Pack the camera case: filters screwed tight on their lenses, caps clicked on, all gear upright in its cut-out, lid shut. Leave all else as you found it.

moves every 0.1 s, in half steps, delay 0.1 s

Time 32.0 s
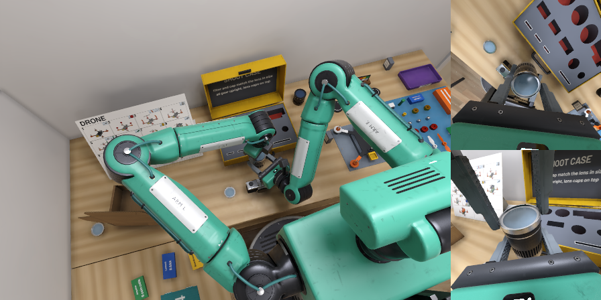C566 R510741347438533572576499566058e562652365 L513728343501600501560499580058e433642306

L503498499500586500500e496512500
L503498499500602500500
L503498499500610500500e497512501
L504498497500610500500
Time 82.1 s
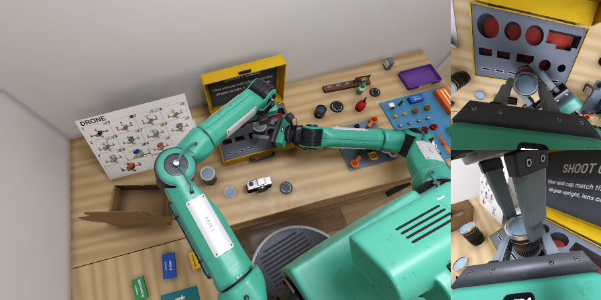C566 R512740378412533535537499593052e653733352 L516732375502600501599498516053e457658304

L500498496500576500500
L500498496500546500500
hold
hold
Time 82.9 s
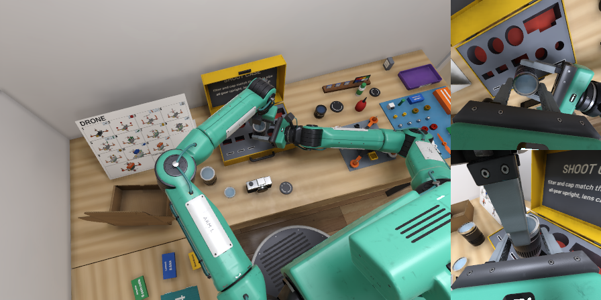C566 R512740378412532534536499593071e653733352 L516732375502600500593498464052e457661304

hold
R510496494
R529488485
R551478478
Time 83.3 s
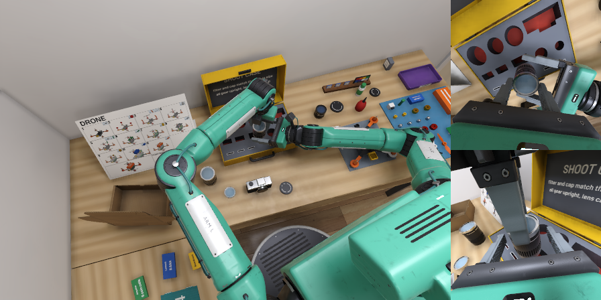C566 R513740377412533534536499593083e654732353 L516732375502600500593498464052e457661304

R569472471
R574474476499502497500
R564482491498502495500
R568494515493508483500 L508498493
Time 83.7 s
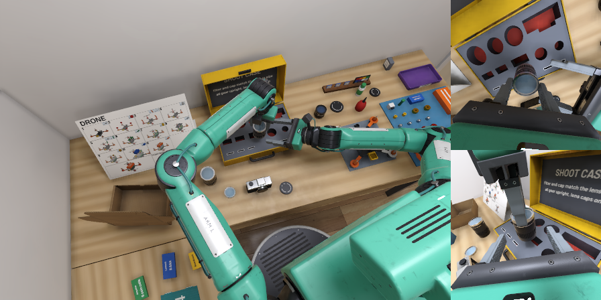C566 R528735373413534535536499593083e667726350 L516732375502600500593498464052e457661304

R593504538485516466500 L524502483
R615508551475524450500 L550506466
R628512553465532439500 L576510448e523494513
R631512550458536431500 L593514436
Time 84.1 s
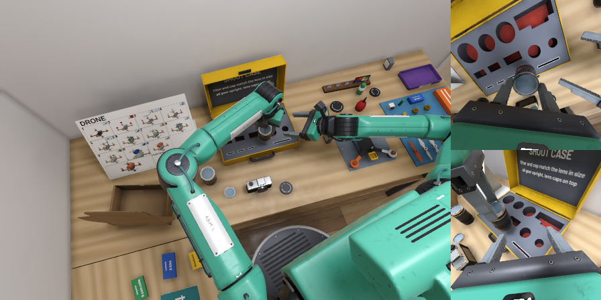C566 R548736381430560539548500588083e678709352 L524734371502600500593498464052e458661305

R634510544451538427500 L599520432499500502500
R633506542446538432500 L596532435
R633502542444536440500 L589550440
R624500537451530454500 L570566451500502500500
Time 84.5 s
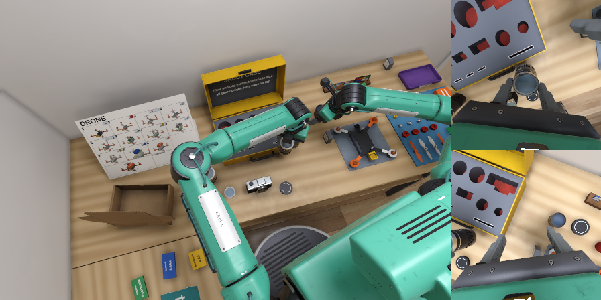C566 R576739391477595523570500571083e679696357 L544740357501600499593499464052e466661309

R610496535465520467500 L545576466
R585496530478512481500 L522570482500500500500
R557496521489506490500 L506552492
R529498509 L500530496
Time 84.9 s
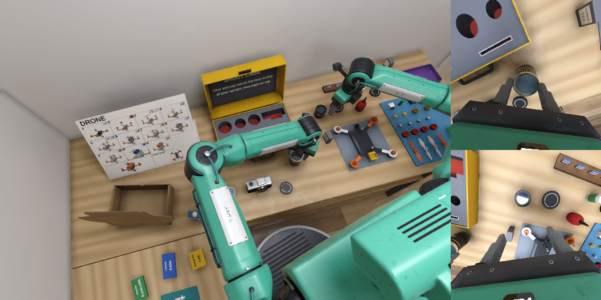C566 R597738399499600501579500561083e681691357 L553755352501600499593499464052e473669313

R510498503 L499516497
L499506497
hold
hold
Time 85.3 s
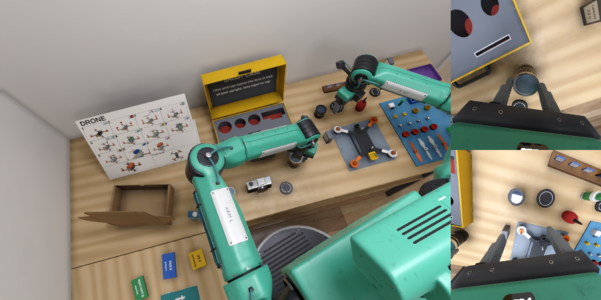C566 R600738400500600501579500561083e683690356 L553758352501600499593499464052e474672313

L499504497500500500514
hold
hold
hold
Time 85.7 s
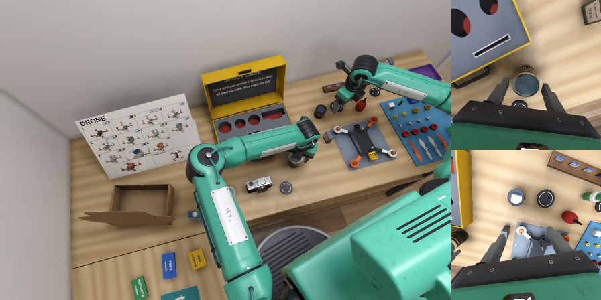C566 R600739400500600500579500561083e683690357 L553759352501600499593499464066e474673313

R490498489500500500484 L497486496
R471500477 L497470496
R442504459 L480458482
R413508441 L449454453500498500500e448458475
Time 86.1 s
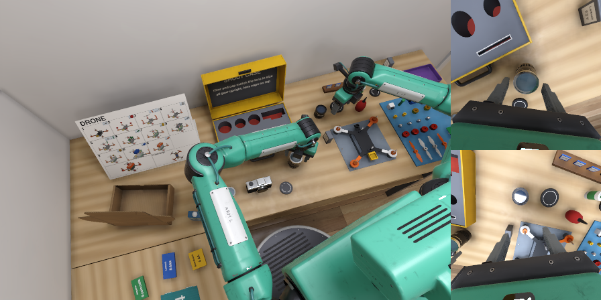C566 R596739397499600500579500561067e681691357 L552755351501600499593499464066e473671313

R393510427501498498500 L421460429500496500500e418456458
R387510421e413546538 L406470415500494500500
R388510424500498500500 L401478410500490500500
R391516423499496502500 L400486408499488502500
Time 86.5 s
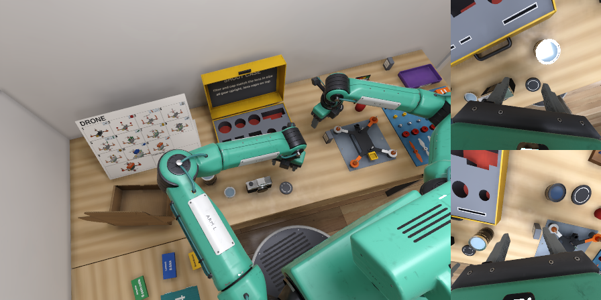C566 R574741382500600501579499562067e667699365 L536748337501600500594499467066e457662304

R391510426499496502500 L401484410499486502500
R391512423500496500500e391514532 L400488408500486500500e407480407
R389512422500494500500e384506529 L398490407500484500500e411482395
R388510424e383496526 L398490407500484500500e415486386
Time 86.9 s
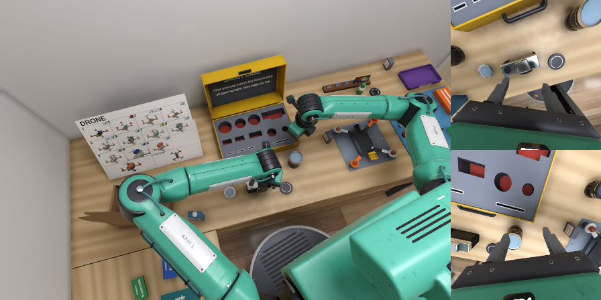C566 R551744367500600501577499564067e645707371 L515745318501600500597499477066e437658287

R390512425500496500500e379500515 L400490408499484502500e421490373
R391510426500494500500 L399488409499484502500e427494361
R392512424 L399488409497484501500e436498347
R391512423499496502500e375504489 L400488408497486501500e447502333
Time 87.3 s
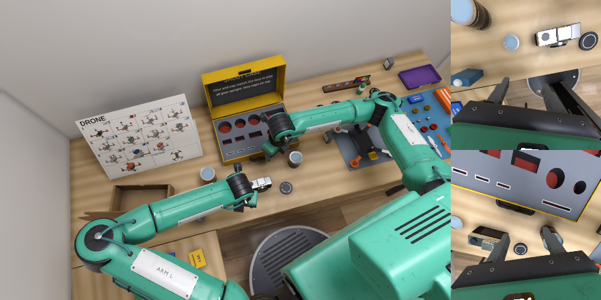C566 R527747351501600501574499567067e619707374 L494743299501600501599499488066e420656260

R391512423501496503500e377484488 L400488408499488502500e460508319
R391514426501496503500 L402488409499488502500e477518312
R393518427499496502500 L405488412499490502500e496530310
R397528428 L411490417499494502500
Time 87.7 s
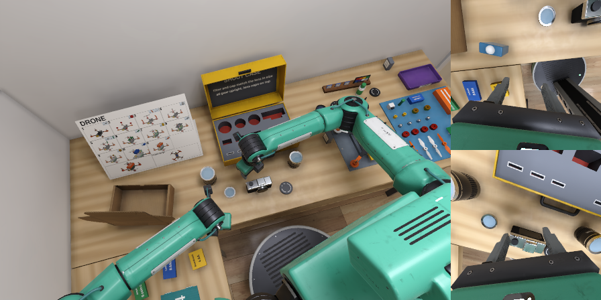C566 R504751335500600501572499569067e593707371 L473741280501600501600499497066e411658222

R407542435 L427492434
R425560448501498503500 L451494454497498501500
R451564468 L472494475
R482554487
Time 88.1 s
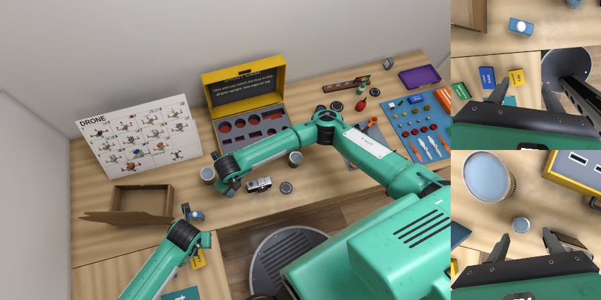C566 R485761322500600501571499570067e572710360 L460739268501600500600499500066e415666190

R498534499
hold
R503502499500500500500
hold
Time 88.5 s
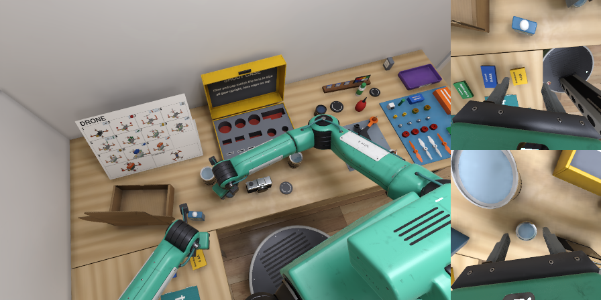C566 R484767322500600501571500570067e570713357 L459739268501600500600499500066e416666187

R503498499
hold
hold
R505496503 L504498502
R507496503 L505498503
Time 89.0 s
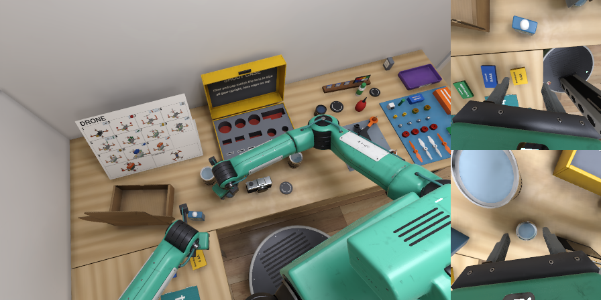C566 R484767322500600501571499570067e570713357 L459739268501600500600499500066e416666187

hold
hold
hold
R502508496
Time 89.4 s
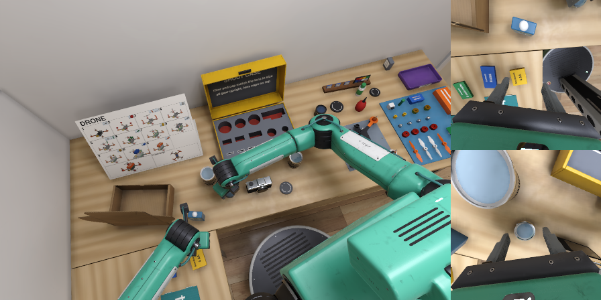C566 R484767322500600501571499570067e571713358 L459739268501600500600499500066e416666188

R502518496
R502520496
R501518498
R501512498
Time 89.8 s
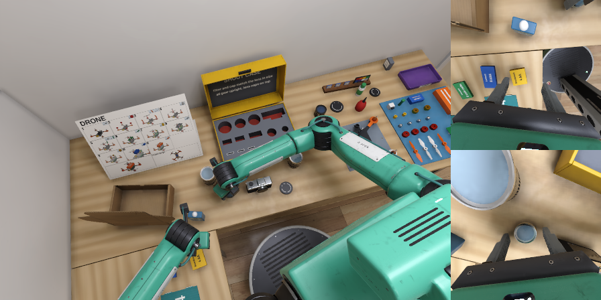C566 R484770322500600501571499570067e571714357 L459739268501600500600499500066e416666188

R503508499
hold
hold
R503498499500500500460
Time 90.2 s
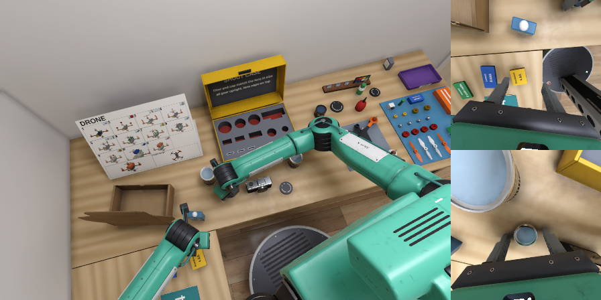C566 R484772322500600501571499570067e571715357 L459739268501600500600499500066e416666188

R503498499500500500460
R503498499500500500460
R503498499500500500490
R503498499500500500490
R503498499500500500490
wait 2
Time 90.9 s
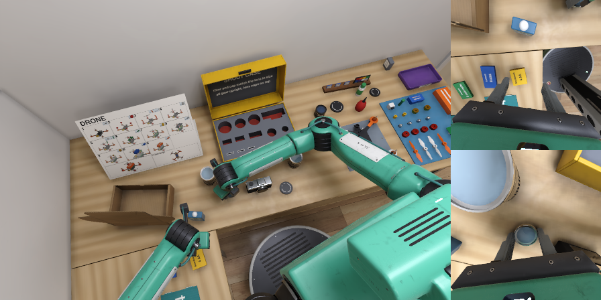C566 R484772322500600501571499570046e571715357 L459739268501600500600499500066e416666188

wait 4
R501500498
hold
hold
hold
R503478499e498498499
R503456499
R505428503
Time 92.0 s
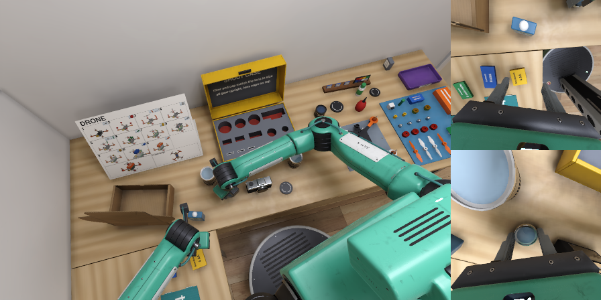C566 R484769321500600501571499570046e571715356 L459739268501600500600499500066e416666188

R514416509
R539426534 L503498499
R569450560500498500500e569482546
R592474577e594494550
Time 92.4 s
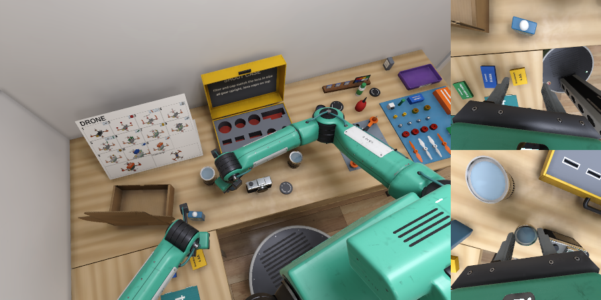C566 R489755326500600501571499570046e573708361 L459739268501600500600499500066e416666188

R598488583500498500500
R598492583
R598492583500498500500
R598494583501496498500
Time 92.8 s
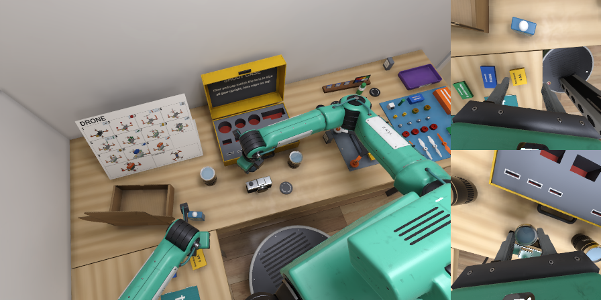C566 R509752344499600501570500571046e595706372 L459739268501600500600499500066e416666188

R598494583501496498500
R598494583500496500500e608488510
R598494583500496500500
R598496583
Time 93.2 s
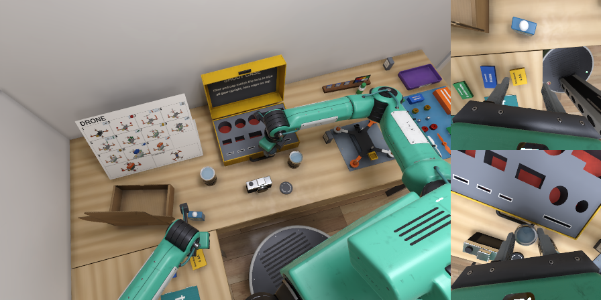C566 R529751361499600501568500573046e619703376 L459739268501600500600499500066e416666188

R598494583500496500500
R598494583
R598492583501496498500
R598492583501496498500
